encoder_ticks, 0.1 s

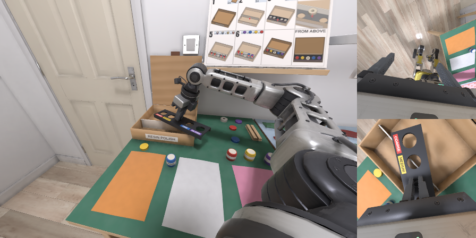R joints 98 79 -84 108 87 -82 22, 457 -380 106, 37 5 -93, 12 -99 0, 11. L joints -10 146 46 85 147 -110 36, 329 234 379, 0 0 -100, 0 -100 0, 110. Torso joints 271. Base. Head -42 30. Camera 107 -61 369, 64 -58 -50, -67 -74 0
3160,2948,1091,3277,3042,1117,2304,11,1935,3704,2572,3019,3720,794,2454,110,271,0,0,2048,1570,2389

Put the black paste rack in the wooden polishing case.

3151,2922,1096,3255,3061,1131,2224,0,1935,3704,2572,3019,3720,794,2454,110,271,0,0,2048,1570,2389
